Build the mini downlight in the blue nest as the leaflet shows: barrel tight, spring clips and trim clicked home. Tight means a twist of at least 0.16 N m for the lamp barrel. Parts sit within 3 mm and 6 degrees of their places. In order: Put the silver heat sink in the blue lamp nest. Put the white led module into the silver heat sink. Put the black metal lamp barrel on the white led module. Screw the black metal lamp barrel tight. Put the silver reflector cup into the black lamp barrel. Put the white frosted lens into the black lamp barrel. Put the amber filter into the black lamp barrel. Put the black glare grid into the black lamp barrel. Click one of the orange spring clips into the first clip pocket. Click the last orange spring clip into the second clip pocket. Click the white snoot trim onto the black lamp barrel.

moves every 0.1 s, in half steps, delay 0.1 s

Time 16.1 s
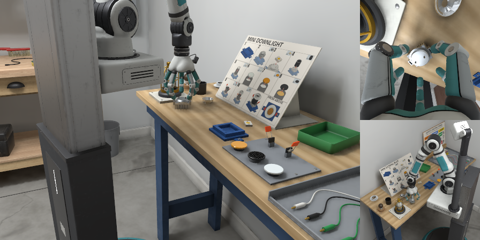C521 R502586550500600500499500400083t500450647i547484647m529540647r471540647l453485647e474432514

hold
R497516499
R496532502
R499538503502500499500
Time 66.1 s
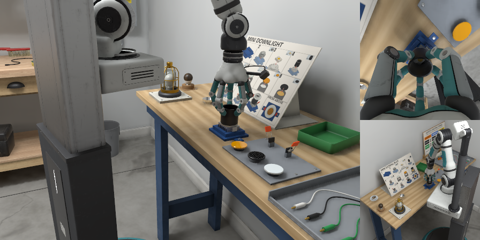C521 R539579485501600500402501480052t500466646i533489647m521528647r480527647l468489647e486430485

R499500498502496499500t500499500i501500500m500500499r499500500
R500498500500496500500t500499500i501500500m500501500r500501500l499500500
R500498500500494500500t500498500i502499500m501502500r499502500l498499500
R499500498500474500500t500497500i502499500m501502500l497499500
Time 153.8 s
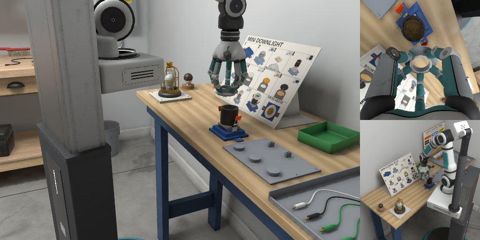C521 R539566497500600501459499591043t500468647i533489646m518524646r485521647l475491646e474426488

R501510425
R502514451
R502510475
hold
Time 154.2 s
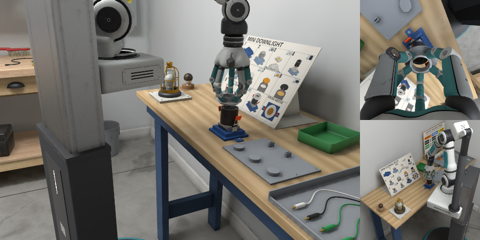C521 R539569485500600500459500591043t500468647i533489646m518524646r485521647l475491646e475427485

hold
hold
hold
hold
R501500497
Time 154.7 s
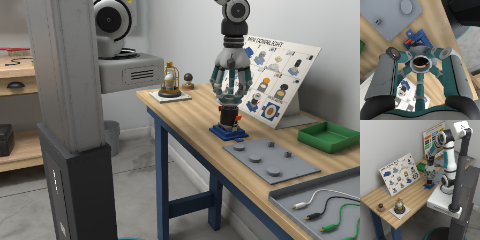C521 R539569485500600500459500591043t500468647i533489646m518524646r485521647l475491646e475427485

hold
R501500497
hold
R499498498
hold
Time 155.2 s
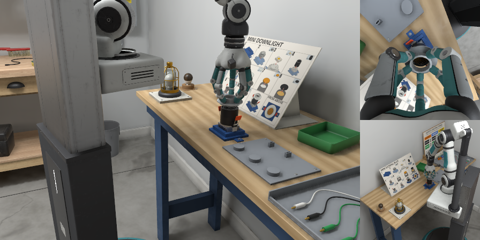C521 R539569485500600500459500591043t500468647i533489646m518524646r485521647l475491646e476427485

R499502498504500505500
R502506499508500512500l514502494
R502510499508500512500
R501512497
R499508498
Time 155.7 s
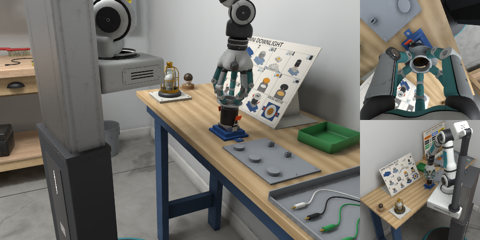C521 R540571485493600504459494591043t500468647i533489646m518524646r485521646l475491646e481428484

hold
hold
R497504499
R497508499
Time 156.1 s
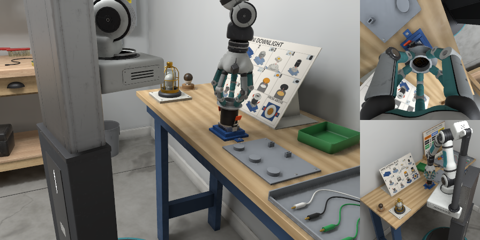C521 R540572485494600504459494591043t500468647i533489646m518524646r485521646l475491646e482429484

R498510501
R498512501
R497514499
R497516499
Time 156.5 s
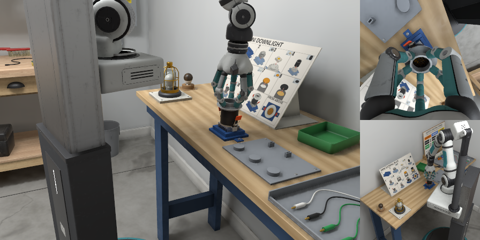C521 R540572485495600504459495591043t500469646i533489647m519525646r486521646l475491646e482429484

Ri484505494m491489494r508487493l513505494
R496516502
hold
R496516500
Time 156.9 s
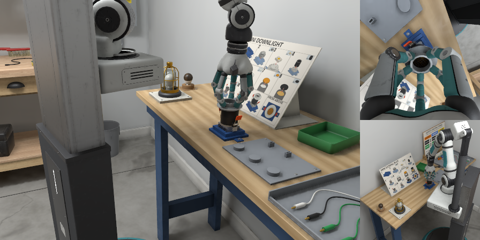C521 R540573485496600504459495591043t500469646i534490647m519525646r486522646l476492645e482429484

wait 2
R496510500
R496504500
R498500501
R500498500
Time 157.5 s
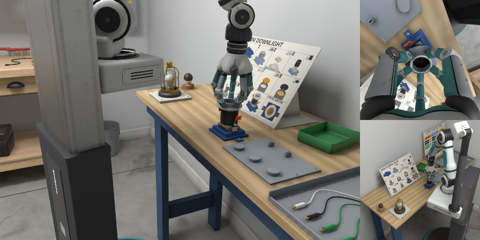C521 R540572485495600504459495591043t500469646i534490647m519525646r486522646l475492645e481429484

R500494500
R497490499
R497492499
hold
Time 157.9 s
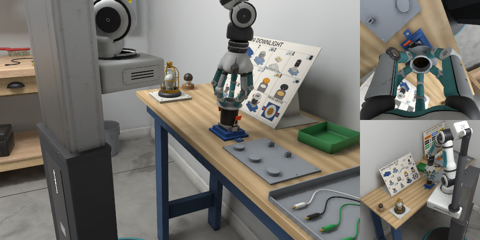C521 R539571485494600504459494591043t500469646i533490647m518525646r486521646l475492646e481428484

hold
R500504500
R500508500
hold
